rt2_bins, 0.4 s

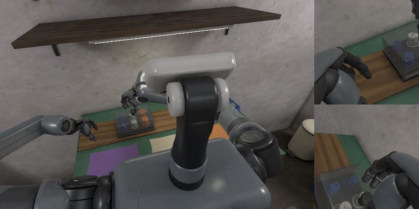R 588 72 179, 1 1 -100, 80 59 2, 52, tips 17 12 124, 27 81 125, 6 81 125, -16 81 121. L 504 269 132, 0 -35 -94, -100 -5 2, 31, tips 16 -13 123, 26 -79 125, 6 -44 75, -13 -40 67. Base. Camera -110 88 715, 78 -18 -61, -25 -97 -4

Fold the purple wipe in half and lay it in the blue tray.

0 65 138 125 127 130 76 116 128 128 128 128 128 128 128 128 128 128 128 128 95 139 122 157 127 125 171 128 128 128 128 128 128 128 128 128 128 128 128 128 128 128
